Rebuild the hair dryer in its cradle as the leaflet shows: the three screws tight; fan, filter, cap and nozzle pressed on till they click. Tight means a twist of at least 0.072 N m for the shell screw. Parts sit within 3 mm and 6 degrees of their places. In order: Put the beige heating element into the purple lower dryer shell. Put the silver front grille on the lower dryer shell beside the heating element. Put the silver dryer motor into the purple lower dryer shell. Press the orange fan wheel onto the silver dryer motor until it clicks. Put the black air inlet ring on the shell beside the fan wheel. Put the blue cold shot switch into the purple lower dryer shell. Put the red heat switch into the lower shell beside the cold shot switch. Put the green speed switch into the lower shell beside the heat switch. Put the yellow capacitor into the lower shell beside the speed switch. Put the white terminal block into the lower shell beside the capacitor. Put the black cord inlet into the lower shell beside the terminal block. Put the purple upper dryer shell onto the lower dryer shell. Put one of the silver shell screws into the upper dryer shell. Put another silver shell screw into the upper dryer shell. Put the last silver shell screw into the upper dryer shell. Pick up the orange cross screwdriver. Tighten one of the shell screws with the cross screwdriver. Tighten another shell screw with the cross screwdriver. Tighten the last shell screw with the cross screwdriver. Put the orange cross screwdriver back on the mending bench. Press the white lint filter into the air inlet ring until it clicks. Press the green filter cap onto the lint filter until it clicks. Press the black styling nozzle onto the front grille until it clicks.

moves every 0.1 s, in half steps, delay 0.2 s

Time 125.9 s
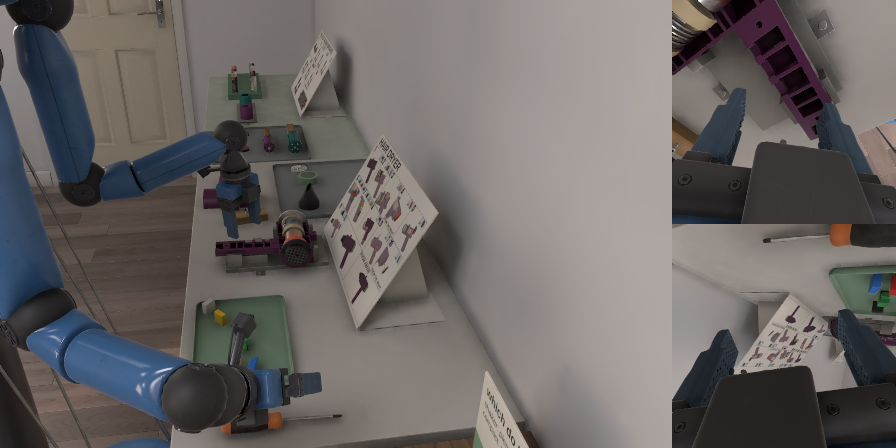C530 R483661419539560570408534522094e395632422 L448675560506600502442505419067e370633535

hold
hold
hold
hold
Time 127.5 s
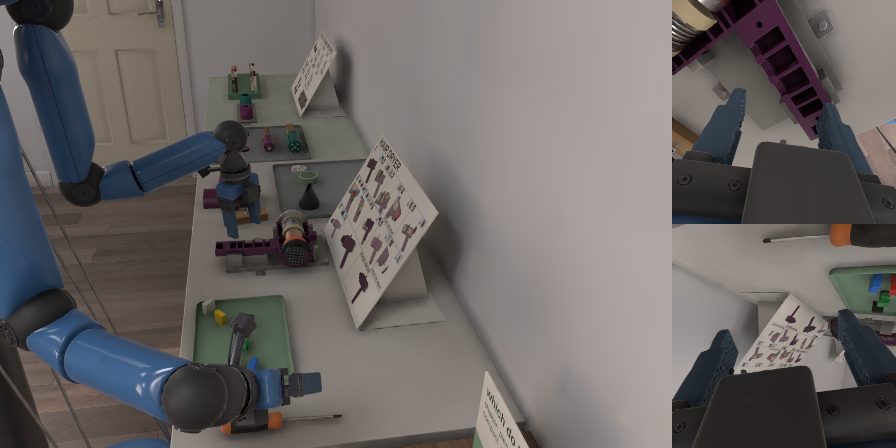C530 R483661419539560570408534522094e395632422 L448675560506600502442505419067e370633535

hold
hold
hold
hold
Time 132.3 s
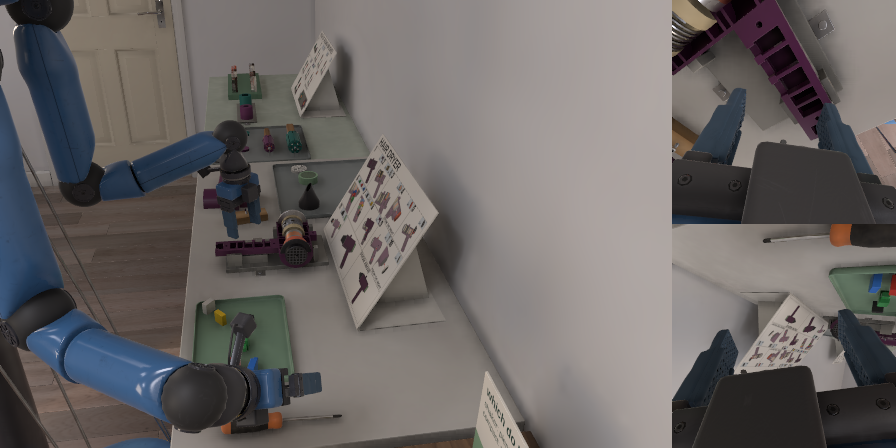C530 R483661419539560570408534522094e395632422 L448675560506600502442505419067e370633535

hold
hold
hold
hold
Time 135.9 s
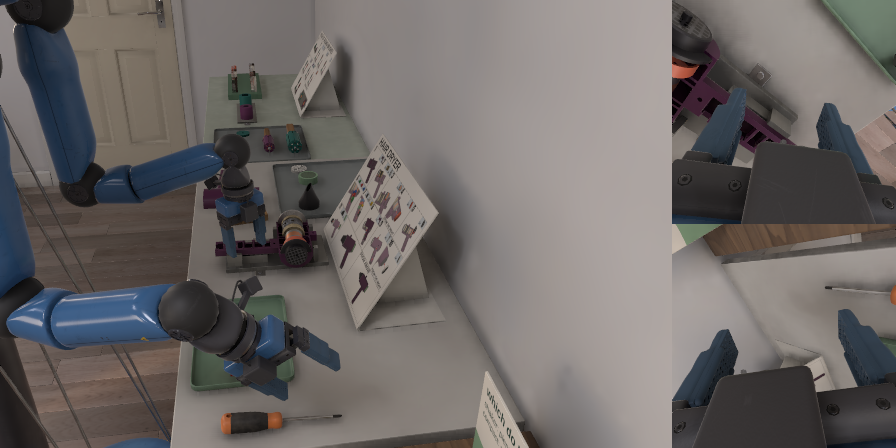C530 R493657418565572524425565508094e381633430 L452675539506600500423505436067e370633535

B487510482
R496498501 B477517469
B470523459
B466526454
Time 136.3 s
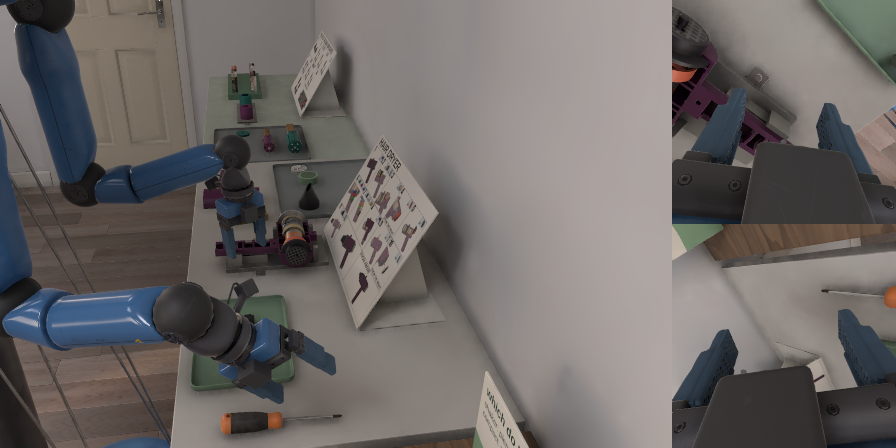C530 R488658415565573522424565511094e373633432 L452675537505600500421505439067e368633537

B466526455
B471523460
B479517470
B490508484
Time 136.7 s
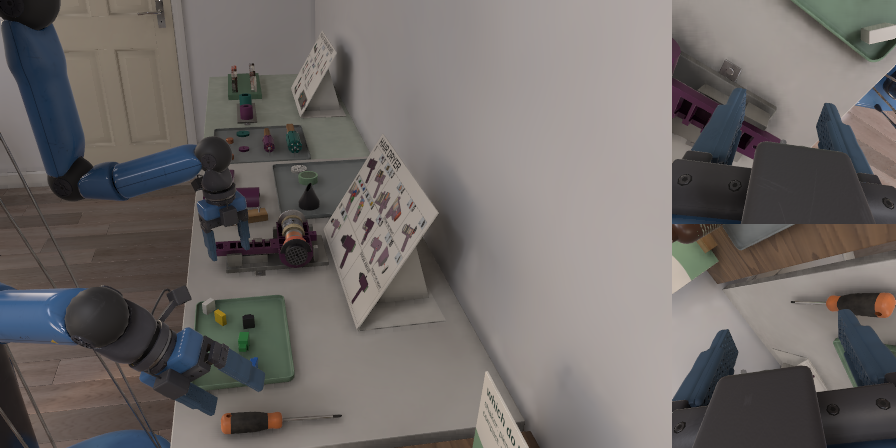C530 R460656408568572513427566520094e351633439 L440674534506600499413505450067e360633544

hold
hold
hold
hold
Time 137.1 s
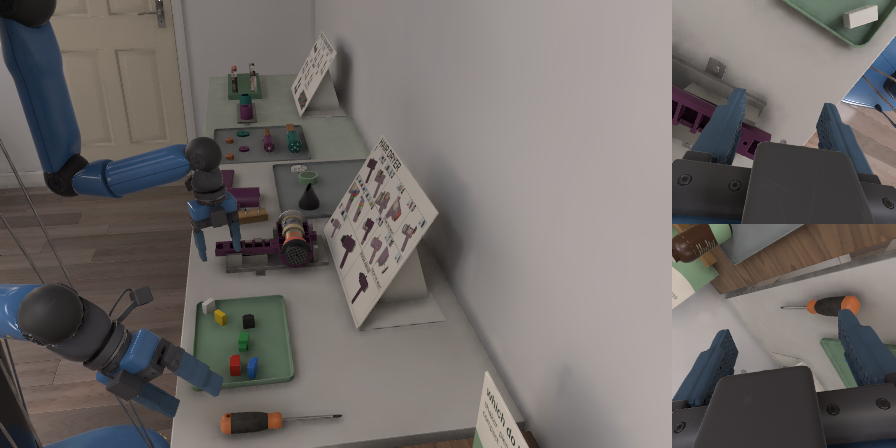C530 R453657406569572510428565524094e347633441 L439675532506600499411505454067e359633546

hold
hold
hold
hold
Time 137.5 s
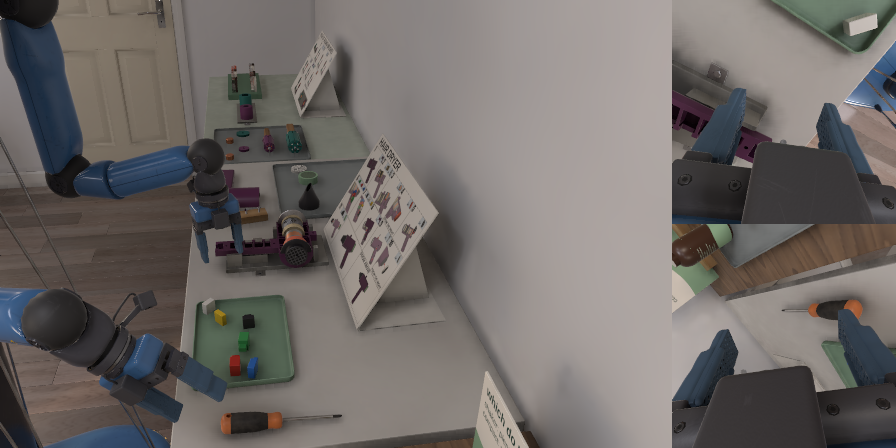C530 R453657406569572510428565524094e347633441 L439675532506600499411505454067e359633545

hold
hold
hold
hold
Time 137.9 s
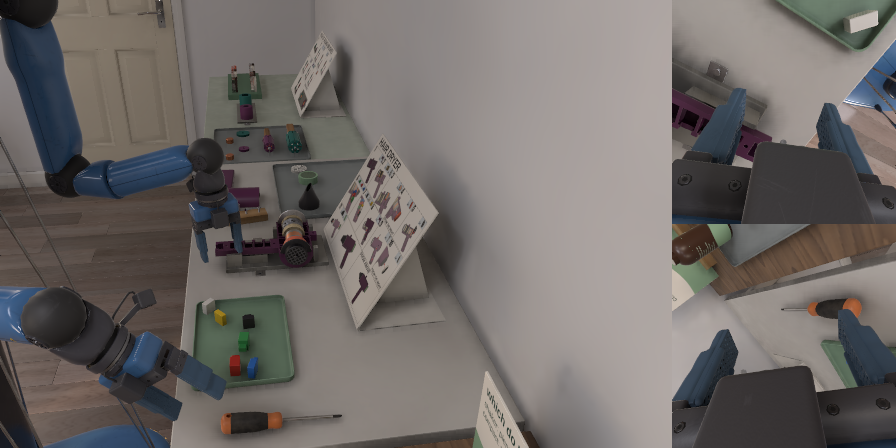C530 R454657406568572510428565524094e347633441 L440675532506600499411505454067e359633545

hold
hold
hold
L507502478500492500471
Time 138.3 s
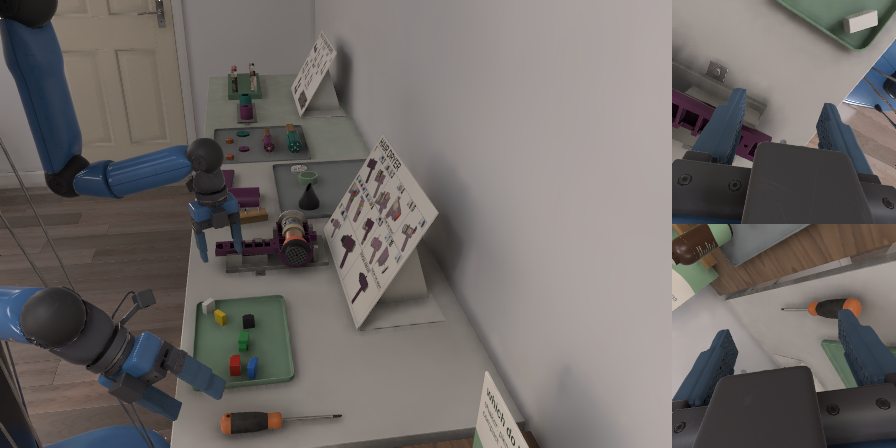C530 R453657406569572510428565524094e347633441 L439675532506600499411505454067e359633545

L513506456499482498500
L522508436499474496500
L529510418499466496500
L531510409498462494500
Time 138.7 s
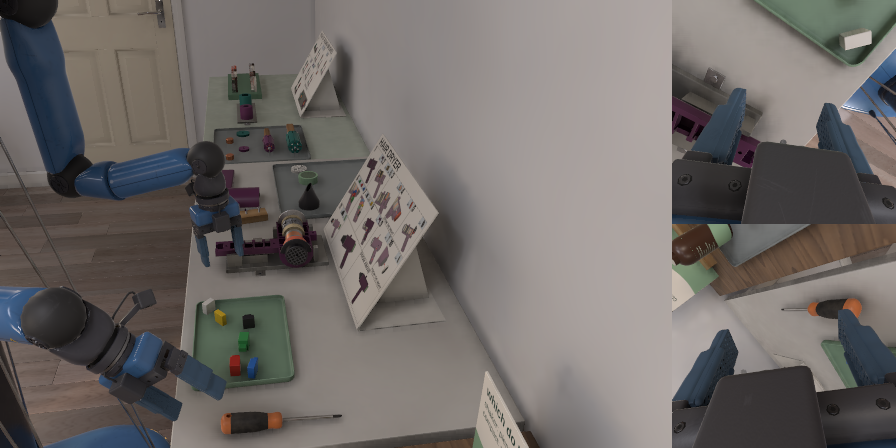C530 R453657406568572510428565524094e347633441 L441676526507600500416506446066e362633544

L532510404497462493500
L533510402495462493500
L533512402493462494500
L532512404493462494500
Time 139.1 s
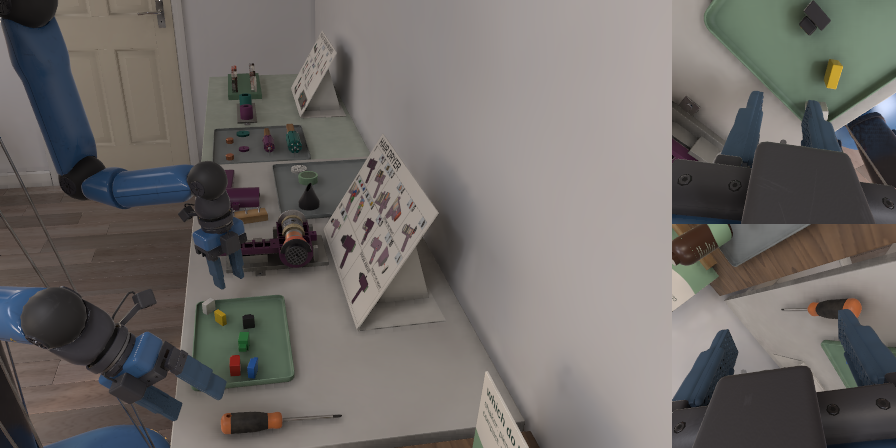C530 R453657406568572510428565524094e347633441 L449678505512599501435509425038e372631538

L532510404492462495500
L534510404492464495500
L534510404491464493500
L531510409489466494500
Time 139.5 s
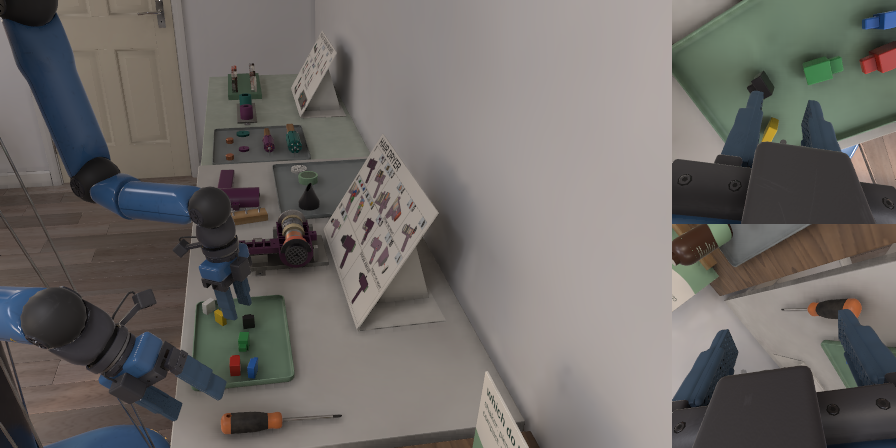C530 R453657406568572510428565524094e347633441 L456681484515599500459507409038e382627527

L528508416490470495500
L522506436492476497500
L514504458495484498500
L507502480
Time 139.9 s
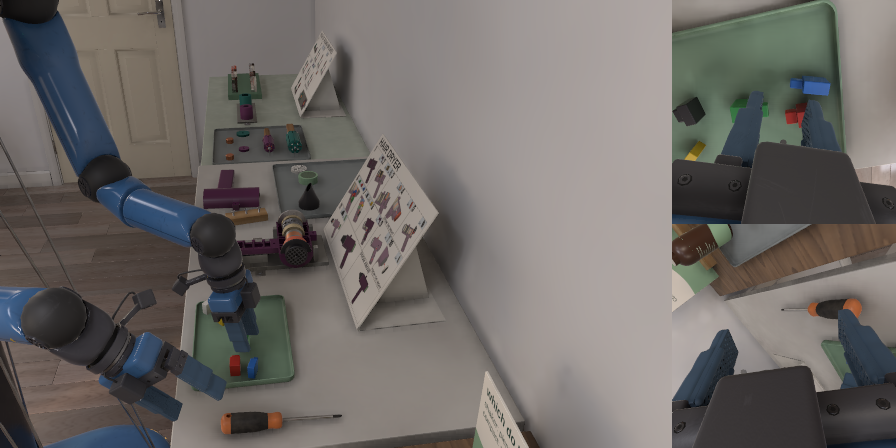C530 R453657406568572510428565524094e347633441 L462683465519598499483502401038e391621516

L502498495497498499500
hold
hold
hold
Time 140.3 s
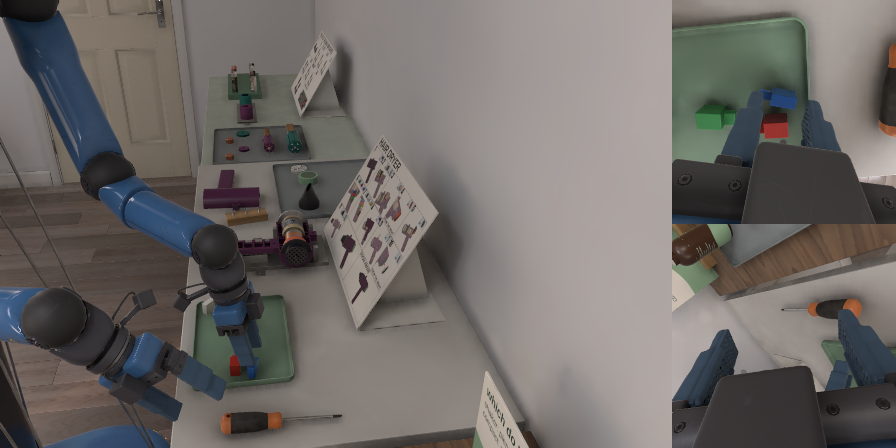C530 R453657406568572510428565524094e347633441 L464684461520598498488500401038e392620515

hold
hold
hold
hold
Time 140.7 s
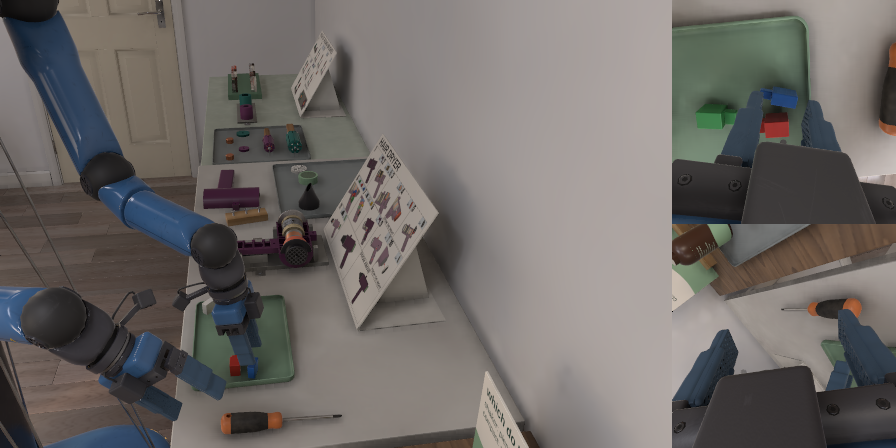C530 R453657406568572510428565524094e347633441 L464684461521598498488500401038e392620515

L500500500
hold
hold
hold
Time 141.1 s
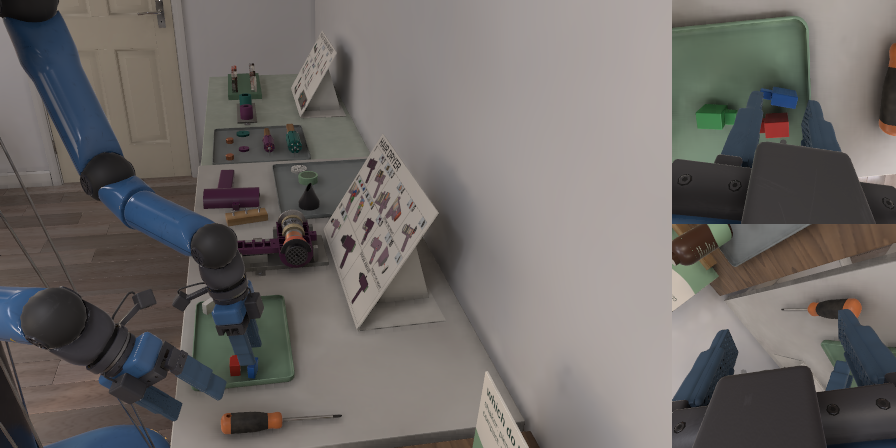C530 R453657406568572510428565524094e347633441 L464684461521598498488500401038e392620515

hold
hold
hold
hold
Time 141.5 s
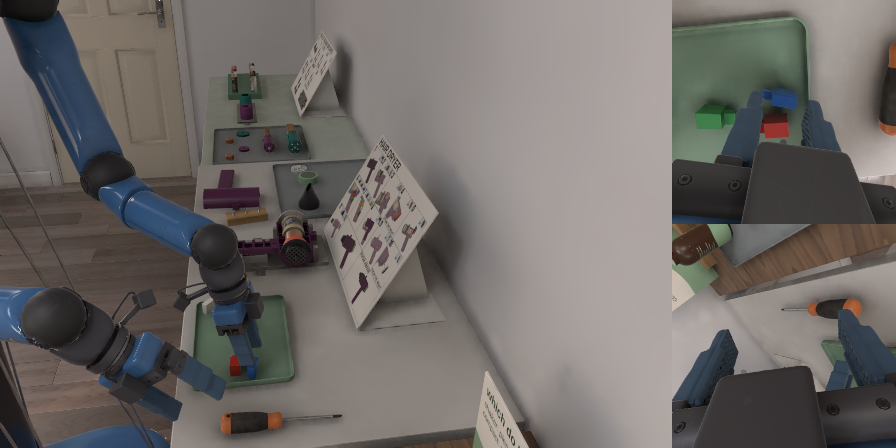C530 R453657406568572510428565524094e347633441 L464684461521598498488500401038e392620515

hold
hold
hold
hold
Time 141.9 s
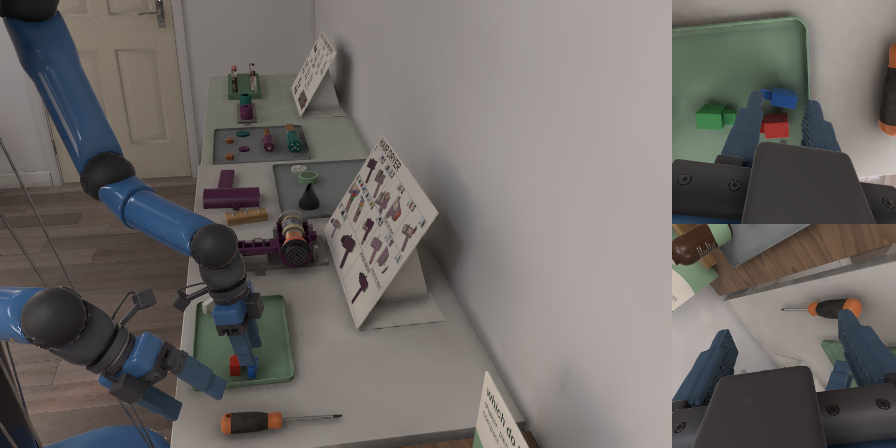C530 R453657406568572510428565524094e347633441 L464684461521598498488500401038e392620515

hold
hold
hold
hold
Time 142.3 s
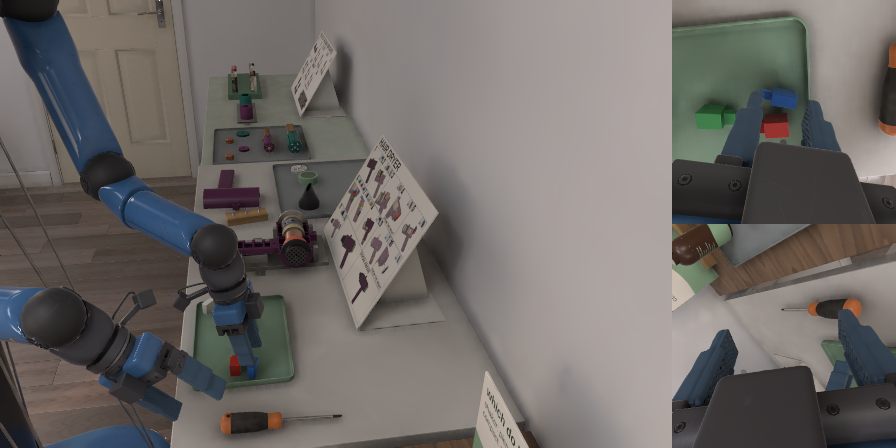C530 R453657406568572510428565524094e347633441 L464684461521598498488500401038e392620515

hold
hold
hold
hold
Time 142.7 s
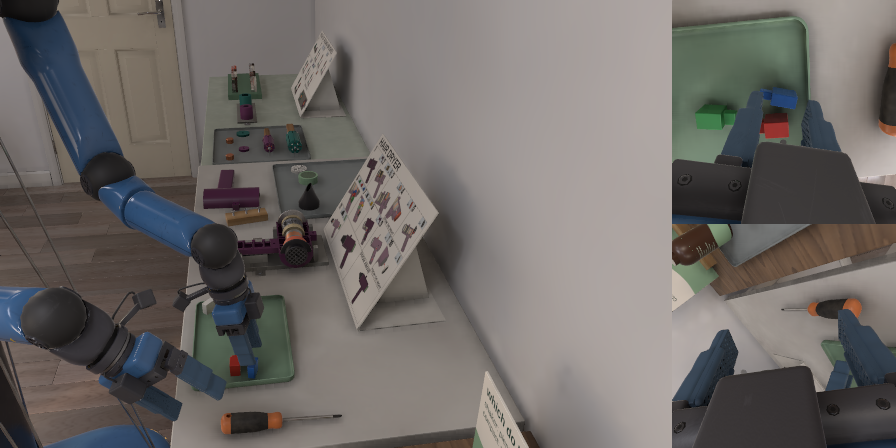C530 R453657406568572510428565524094e347633441 L464684461521598498488500401038e392620515

hold
hold
hold
hold
